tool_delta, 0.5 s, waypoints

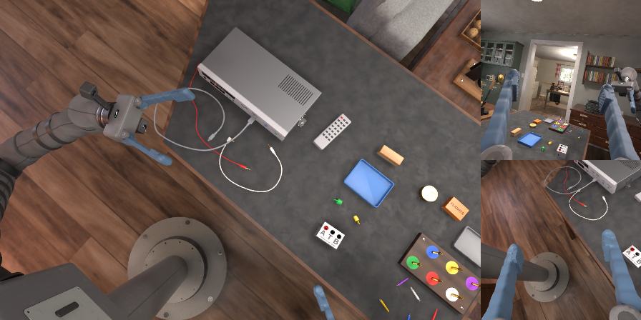R 99 613 -182, -40 66 64, 89 11 45, 124. L -121 557 171, 87 -42 -24, -28 -3 -96, 124. Camera 947, 1 98 18, 100 -1 0

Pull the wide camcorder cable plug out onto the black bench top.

R500500500500500500500 L417379530561499478500
